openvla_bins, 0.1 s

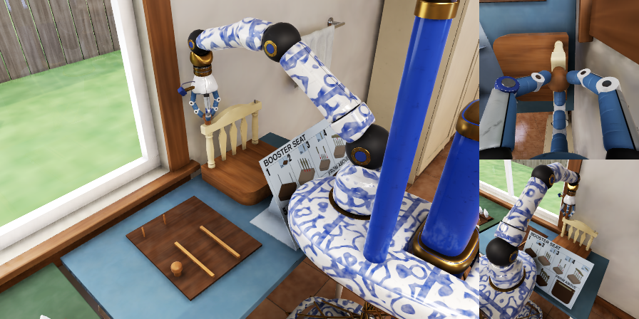R -113 -158 1301, 4 83 56, -22 -54 81, 24, tips 0 -21 146, 17 10 145, -16 10 146. Base. Camera 867, -3 -83 -55

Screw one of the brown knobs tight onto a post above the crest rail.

128 128 128 131 164 153 17 128 128 128 128 128 128 128 128 128 128 128 128
